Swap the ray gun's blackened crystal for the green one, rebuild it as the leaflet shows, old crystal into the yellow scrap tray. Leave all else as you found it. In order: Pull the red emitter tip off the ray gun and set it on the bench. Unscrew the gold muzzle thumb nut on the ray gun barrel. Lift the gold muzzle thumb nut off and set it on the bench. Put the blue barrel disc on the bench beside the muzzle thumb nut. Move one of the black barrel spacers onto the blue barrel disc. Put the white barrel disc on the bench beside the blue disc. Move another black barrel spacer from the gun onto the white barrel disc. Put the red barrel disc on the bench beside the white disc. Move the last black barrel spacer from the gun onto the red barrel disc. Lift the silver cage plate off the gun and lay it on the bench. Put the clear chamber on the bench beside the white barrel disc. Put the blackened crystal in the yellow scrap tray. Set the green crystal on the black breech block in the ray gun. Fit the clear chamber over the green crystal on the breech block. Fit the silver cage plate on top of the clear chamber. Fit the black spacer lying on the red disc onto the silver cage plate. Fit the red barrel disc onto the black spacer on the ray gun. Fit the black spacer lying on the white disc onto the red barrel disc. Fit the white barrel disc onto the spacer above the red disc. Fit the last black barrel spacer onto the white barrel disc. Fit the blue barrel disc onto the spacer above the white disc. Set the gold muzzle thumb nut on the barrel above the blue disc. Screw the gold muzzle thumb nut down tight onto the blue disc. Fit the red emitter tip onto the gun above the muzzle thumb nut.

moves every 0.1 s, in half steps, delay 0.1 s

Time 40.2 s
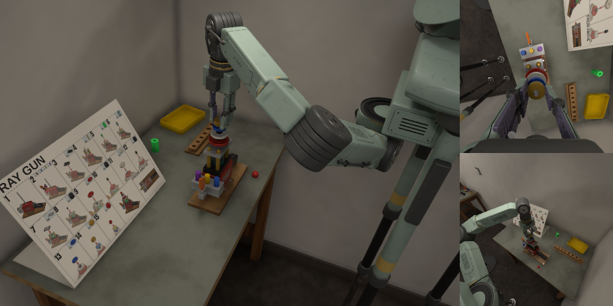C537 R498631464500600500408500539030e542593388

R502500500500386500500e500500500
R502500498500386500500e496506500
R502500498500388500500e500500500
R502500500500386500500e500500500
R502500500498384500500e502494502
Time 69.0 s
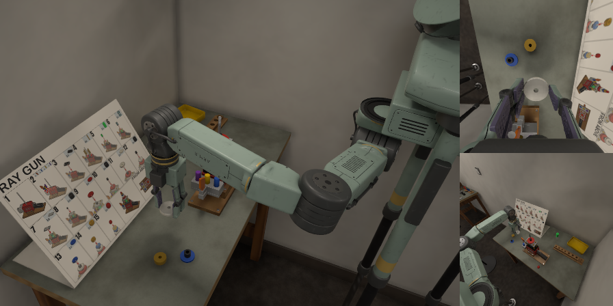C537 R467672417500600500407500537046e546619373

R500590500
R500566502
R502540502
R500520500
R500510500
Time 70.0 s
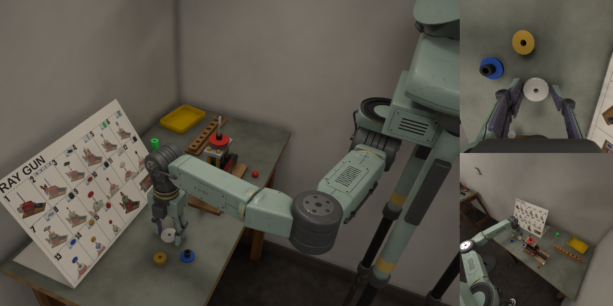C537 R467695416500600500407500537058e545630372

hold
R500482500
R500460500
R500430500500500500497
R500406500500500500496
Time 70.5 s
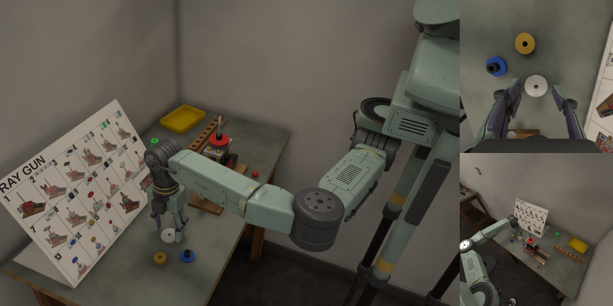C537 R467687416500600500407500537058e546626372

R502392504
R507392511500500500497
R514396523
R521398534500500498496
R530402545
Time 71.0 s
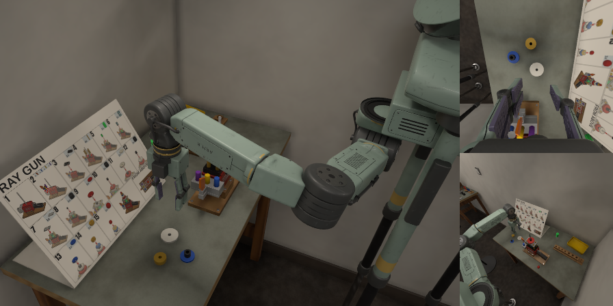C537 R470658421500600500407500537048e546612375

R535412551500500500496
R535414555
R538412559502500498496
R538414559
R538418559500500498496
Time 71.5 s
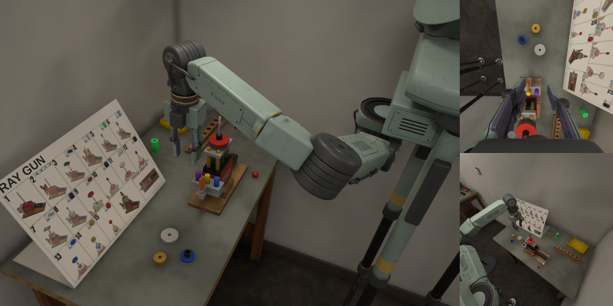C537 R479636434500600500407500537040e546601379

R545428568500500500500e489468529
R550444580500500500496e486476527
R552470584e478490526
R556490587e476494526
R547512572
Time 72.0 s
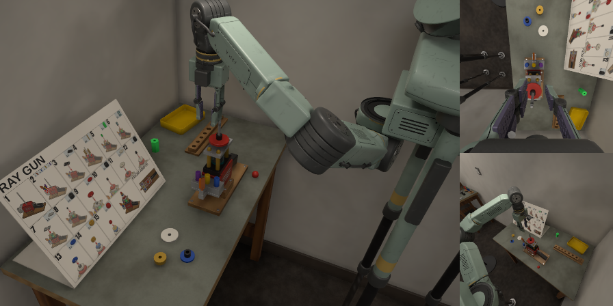C537 R492621454500600500407500537033e543593387

R533530549
R516560525
R505584508
R500582500
R500564500502500500491
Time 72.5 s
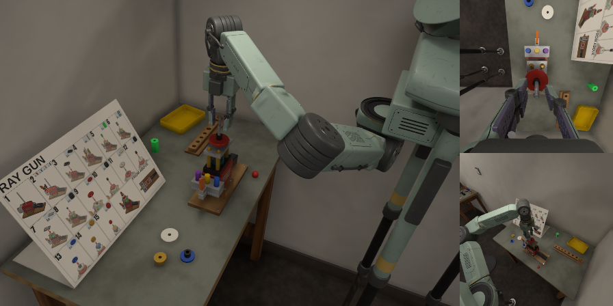C537 R498638464500600500407500537033e539599387

R500538500
R500522500500500500500
hold
R500502500
R500500500500500500488
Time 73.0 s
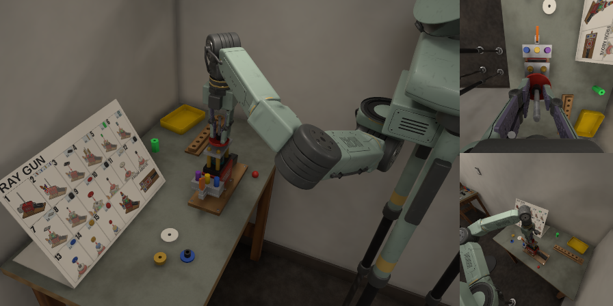C537 R498643464500600500407500537024e539601386

hold
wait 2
R500500498
hold
hold
R500486500
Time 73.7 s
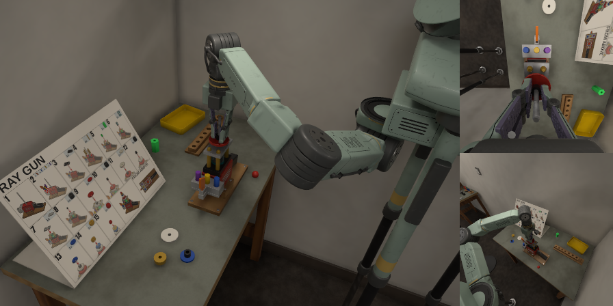C537 R498643464500600500407500537016e539601386

R500472500
R502448500
R502432500
R500424500
R500424498
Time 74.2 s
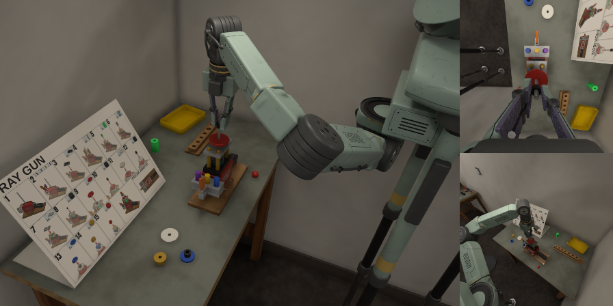C537 R498629464500600500407500537016e540595389

R493438489
R484460475
R467478451
R453496430
R446516417e514522473
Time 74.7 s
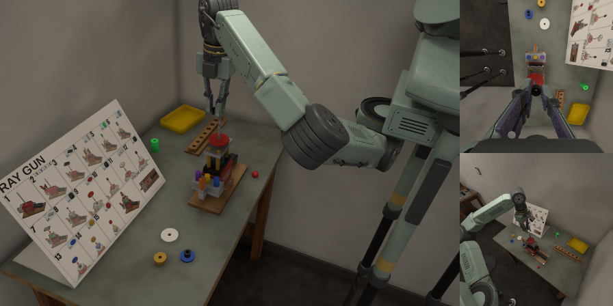C537 R491619454500600500407500537016e542594388

R446532417e513526471
R451554422
R455572432
R460584441e513532471
R465586447e518518476
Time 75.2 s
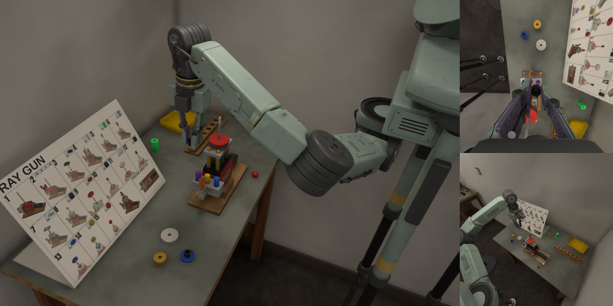C537 R480632436501600500407500537016e543601381

R465588445e514528477
R465588447e506542477
R467590449
R469594453
R477596464
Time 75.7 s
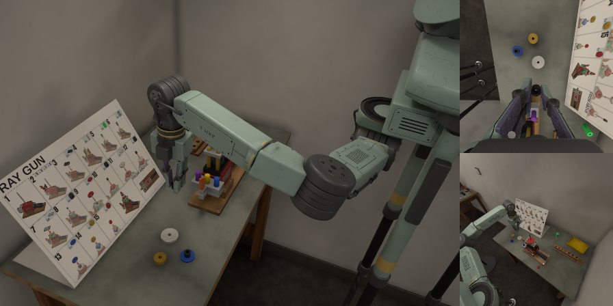C537 R469659420500600500407500537016e546613375

R484600475
R491606485
R497604494
R500588500
R500566500
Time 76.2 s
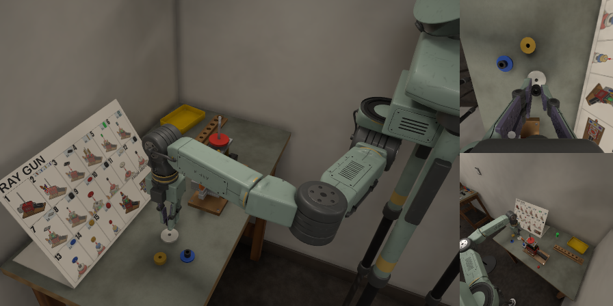C537 R467686416500600500407500537016e546627372

R500538500
R500518500
R500510500
R500508500500500500512
hold
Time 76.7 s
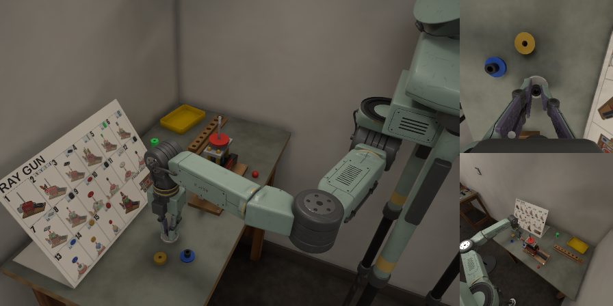C537 R467692416500600500407500537017e545630372

hold
hold
hold
hold
R500482500
R500460500500500500503
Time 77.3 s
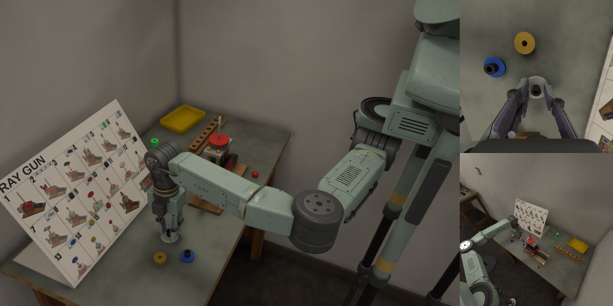C537 R467692416500600500407500537028e546629372

R500430500
R500406500500500500506
R505396506
R509392515500500500506
R517396527
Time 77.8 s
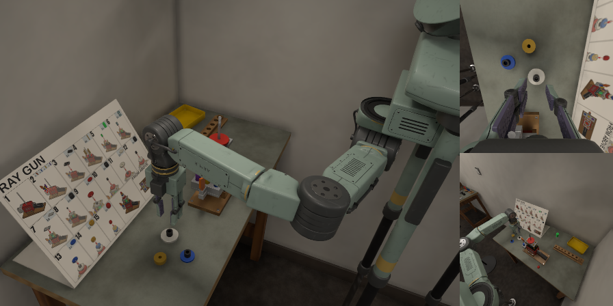C537 R468670417499600500407500537036e546617373

R524400538500500498509
R531404549
R535412555500500500509
R537414555
R537414555500500498509
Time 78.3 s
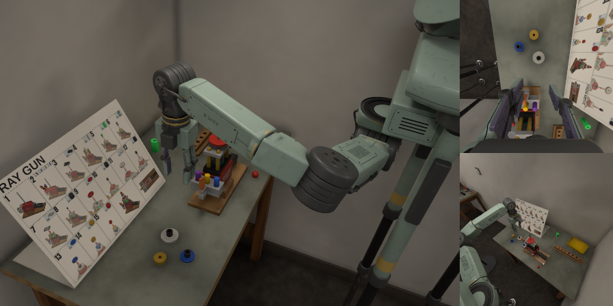C537 R475643429499600500407499537052e546603378

R538416559
R540420565502500500509
R545436570e488474527
R550456580500500500508e483482530
R554478587e485480530
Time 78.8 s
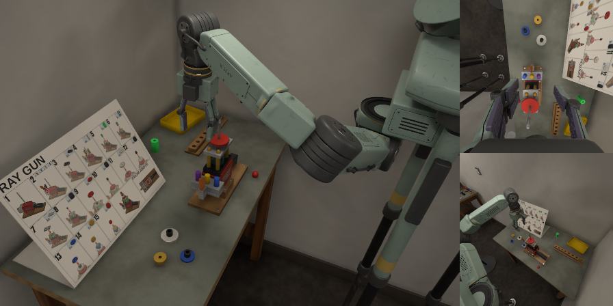C537 R485624444499600500407499537065e545594384

R554496583500500498504e480492526
R542518560e477510514
R524540538e484518501
R510570517
R503592506
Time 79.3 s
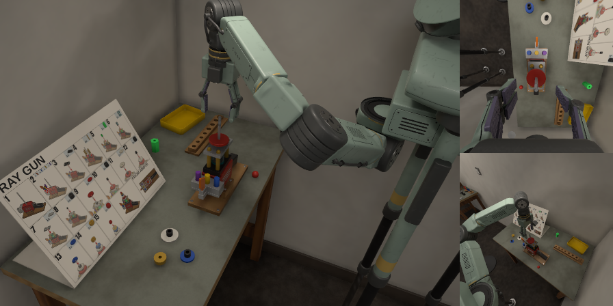C537 R498627463500600499407500537072e540595389

R500590500
R500566500502500500492
R500540500
R500520500
hold
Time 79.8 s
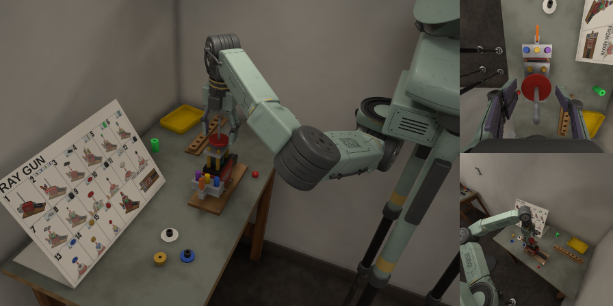C537 R498645464500600500407500537064e539603385

hold
R500500500500500500487
hold
R500500500
hold
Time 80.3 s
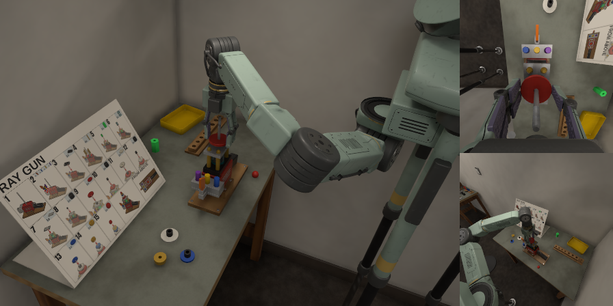C537 R498646464500600500407500537056e539603385

hold
hold
R500484500
R500466500
R500444500
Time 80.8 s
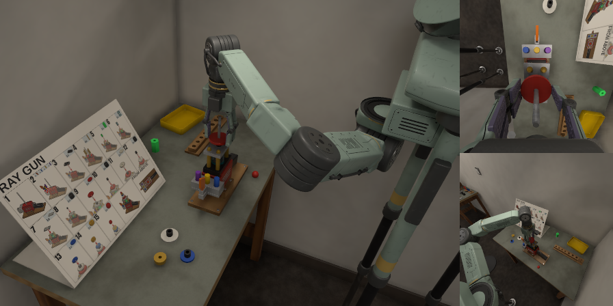C537 R498643464500600500407500537056e539602385

R500426500
R500418500
R500418498
R491436491
R478456482
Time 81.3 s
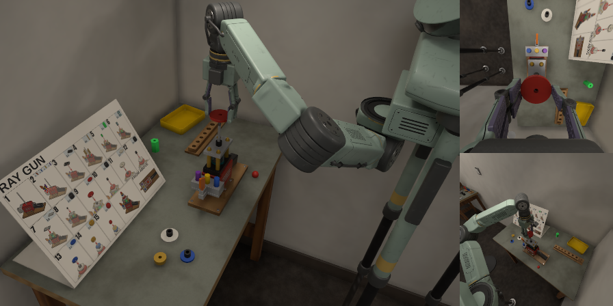C537 R497623463500600500407500537056e540593390

R454478464
R435496446
R426512435
R426524435
R432548442
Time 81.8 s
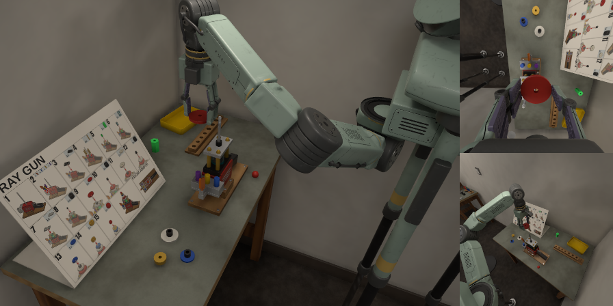C537 R483621451501600501407501537056e539595390

R439570449
R445584453
R450586458
R463594467e499536484
R476600480e508518483
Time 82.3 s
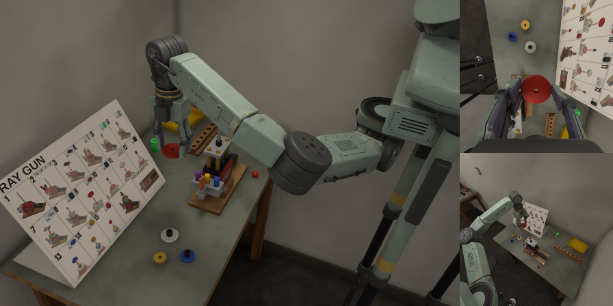C537 R467643437501600500407501537056e536607386

R487606489e510522481
R496604496
R500608500
R502608500
R502606500
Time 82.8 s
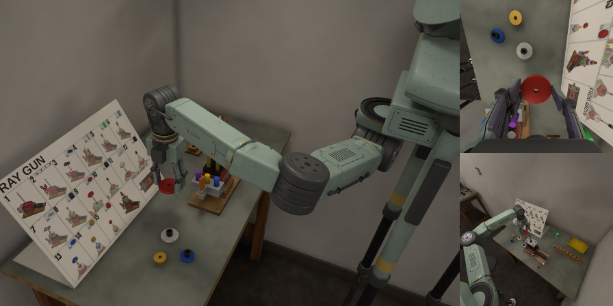C537 R465672436500600500407500537056e537618381

R500602500
R500586500
R500564502
R500540500
R500520500
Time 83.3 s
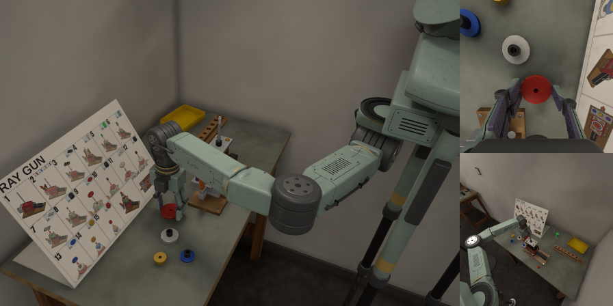C537 R465693436500600500407500537056e536628380

R500510500
R500506500500502500512
R500504500
R500502500500500500500
R500500500
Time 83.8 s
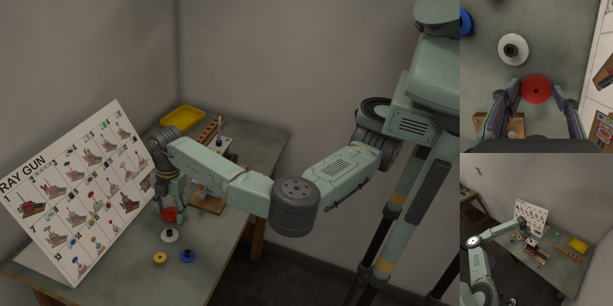C537 R465695436500600500407500537067e536629380

hold
hold
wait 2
R500484500
R500464500
R500436500
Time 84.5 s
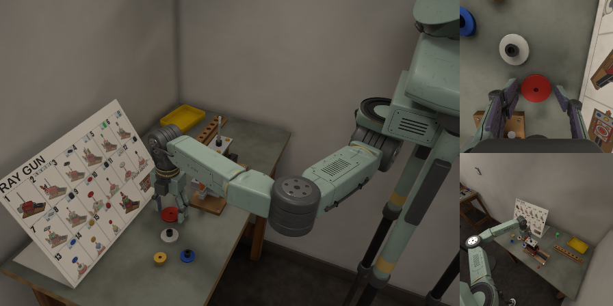C537 R465691436500600500407500537068e536627380

R500414500500500500497
R500400500
R500394500500500500496
R500396500
R500396500
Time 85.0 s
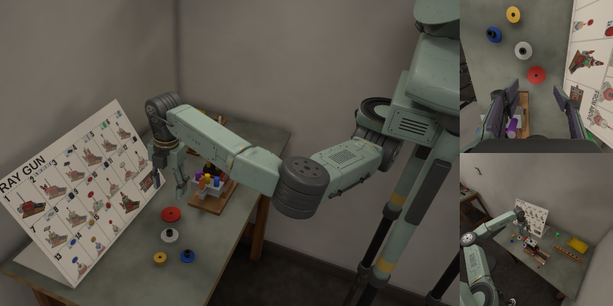C537 R465665436500600500407500537064e537614382

R500396502
R504398504500500500492
R517402514
R533406527500500498487
R544414538
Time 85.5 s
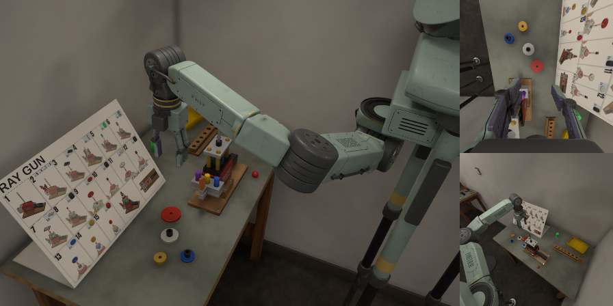C537 R469638439500600500407500537053e539601386

R548424544500500500487
R555432549
R563442552500500500491
R570466560e503484508
R574488563500500498496e498496504
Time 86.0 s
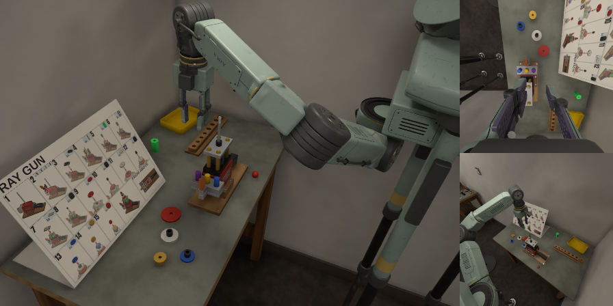C537 R485622453499600500407499537036e542592389

R566504558
R555514547
R537538533
R517562514
R504584504
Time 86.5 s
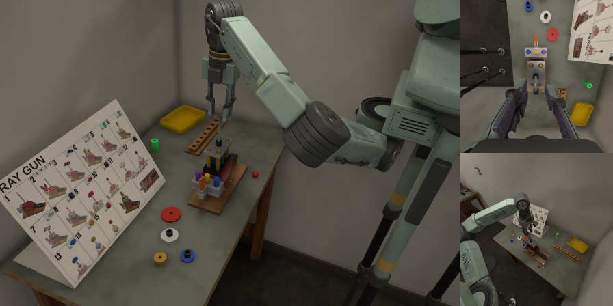C537 R498629463500600500407500537032e541593389

R502594500
R502584500
R500562500500500500492
R498536500
R500520500
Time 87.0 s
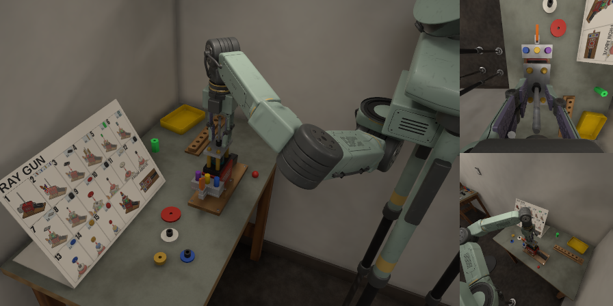C537 R498648464500600500407500537029e539602385

hold
hold
R500498500500500500488
hold
R500500500
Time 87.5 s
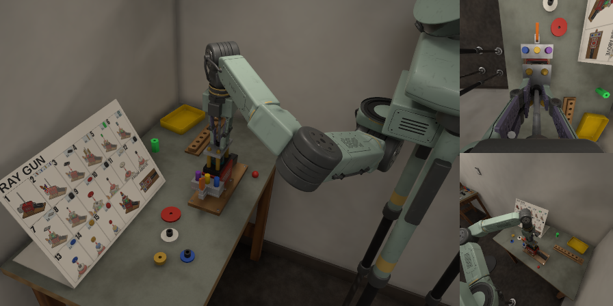C537 R498649464500600500407500537018e539602385

hold
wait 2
R500490500
R500476500
R500456500
R500440500
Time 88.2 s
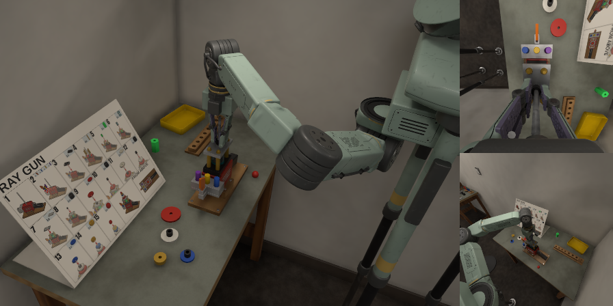C537 R498645464500600500407500537016e540600386

R500432500
R500428500
R500428500
R500432500
R491444493
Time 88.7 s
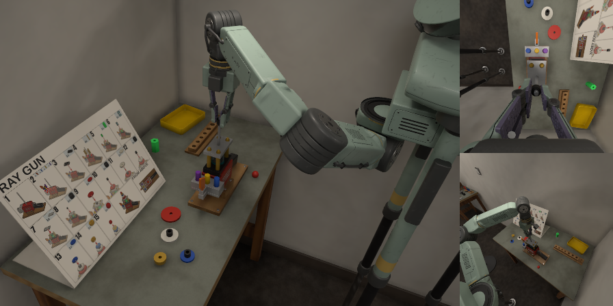C537 R498627463500600500407500537016e541592390

R478460482
R456478462e494508501
R439496445
R428510438
R426522437
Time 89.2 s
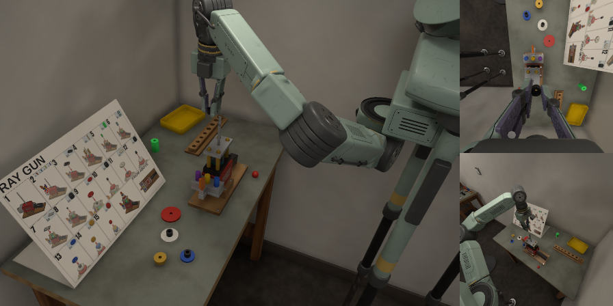C537 R489619456501600500407500537016e540593390

R430546442
R441568449
R446580455
R450586458500500502500
R461592466
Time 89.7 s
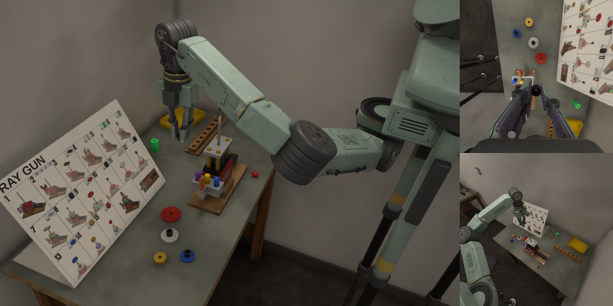C537 R470635440501600500407501537016e536605387

R472596475e502534482
R485602485
R496604496
R500608500
R500606500
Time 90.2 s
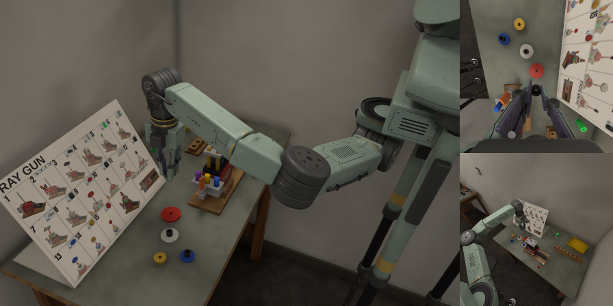C537 R465662436500600500407500537016e536616382

R500606500
R500604502
R500586500
R502562500
R502538500
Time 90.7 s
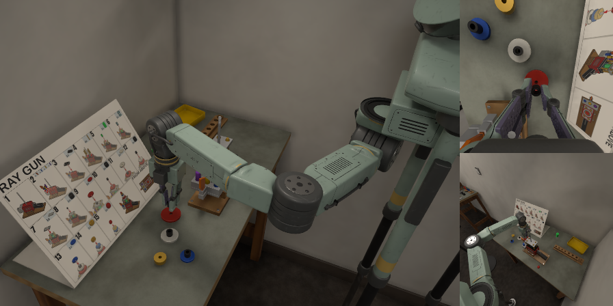C537 R465687436500600500407500537016e536628380

R500518500
R500510500
R500508500500500500511
hold
hold
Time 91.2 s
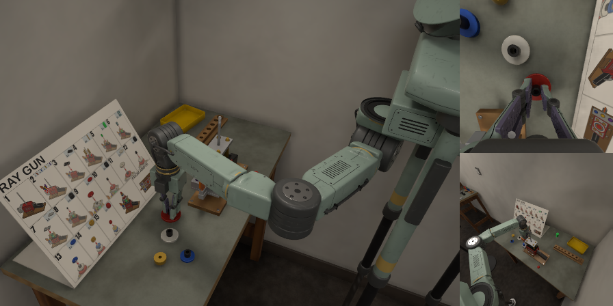C537 R465692436500600500407500537019e536630380

R500500500
hold
hold
R500484500
R500464500
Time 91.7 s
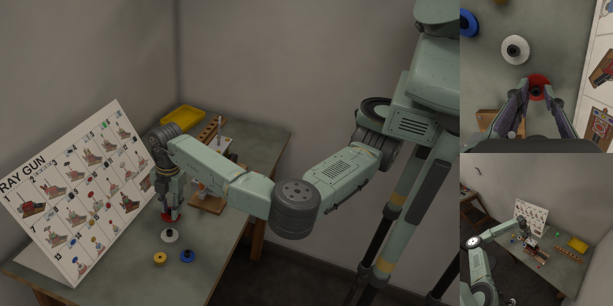C537 R465691436500600500407500537027e536629380

R500436500500500500503
R500414500
R500398500
R500398500
R498396500
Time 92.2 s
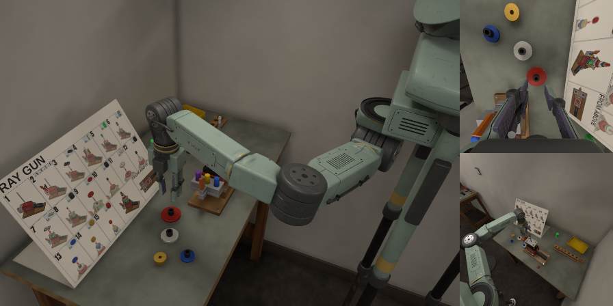C537 R465671436500600500407500537031e537621381

R500396500500500500504
R504394504
R509398507500500498510
R522406520
R537414533500500500515
